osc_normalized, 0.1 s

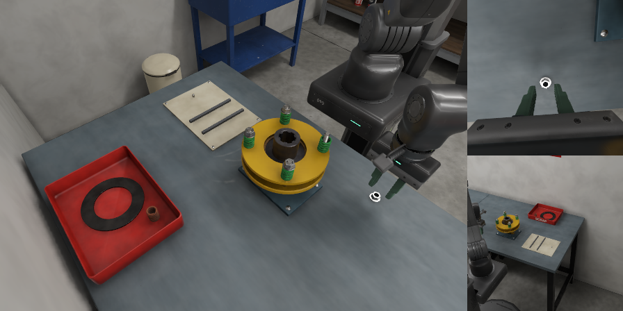R 366 239 46, 0 0 -100, -3 -100 0, 32. Base. Camera 843 299 581, -41 -49 -77, -76 65 -1

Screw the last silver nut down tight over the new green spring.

[0.002, 0.001, -0.050, 0.000, 0.000, 0.000, 0.42, 0.000, 0.000, 0.000]
